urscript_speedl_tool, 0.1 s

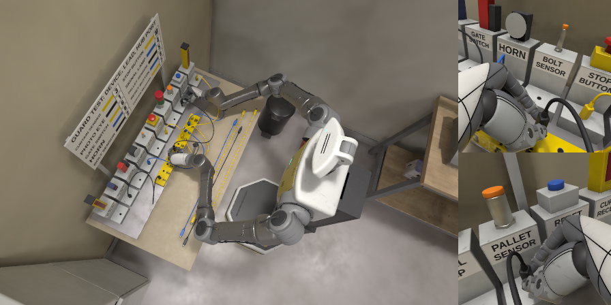R -118 1494 829, -64 71 -30, -44 -2 90, 2, tips 16 36 134, 18 60 136, 7 49 68, -11 47 60. L -152 1492 530, -22 71 67, 96 3 29, 2, tips 16 -36 133, 18 -61 135, 7 -49 68, -11 -47 60. Base. Camera 1580, 10 94 33, 99 -10 0

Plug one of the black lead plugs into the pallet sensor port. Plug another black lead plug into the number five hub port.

speedl(in_tool([0.000, 0.000, 0.000, 0.00, 0.00, 0.00]), a=5) # right
rq_move(255) # right
set_thumb([0.000, 0.000, 0.000]) # right
set_index([0.000, -0.014, -0.005]) # right
set_middle([0.000, 0.000, 0.000]) # right
set_ring([0.000, 0.000, 0.000]) # right
speedl(in_tool([0.000, 0.000, 0.000, 0.00, 0.00, 0.00]), a=5) # left
rq_move(255) # left
set_thumb([0.000, 0.000, 0.000]) # left
set_index([0.000, 0.000, 0.000]) # left
set_middle([0.000, 0.000, 0.000]) # left
set_ring([0.000, 0.000, 0.000]) # left
set_base([0.000, 0.000, 0.00])
